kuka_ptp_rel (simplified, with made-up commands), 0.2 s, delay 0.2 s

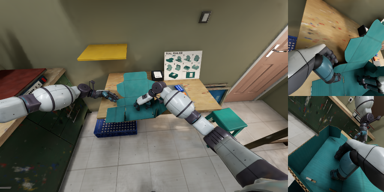R joints 51 27 -41 94 69 -76 -56, 650 -30 824, 9 2 -100, -6 100 1, 49, tips 22 23 153, 29 92 154, 6 92 155. L joints 88 51 -100 76 140 -40 21, 732 201 859, -37 -83 -42, -83 9 55, 45, tips 21 -25 153, 30 -91 155, 6 -90 155. Torso joints 517. Base. Head -4 47. Camera 166 -5 1490, 68 -5 -73, -7 -100 0

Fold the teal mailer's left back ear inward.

R: PTP_REL {A1 -0.03, A2 0.03, A3 0.05, A4 -0.10, A5 0.11, A6 0.02, A7 -0.14}
R: GRIP(57.7)
L: PTP_REL {A1 1.56, A2 2.47, A3 -2.58, A4 6.56, A5 -4.08, A6 5.51, A7 4.36}
L: GRIP(44.9)
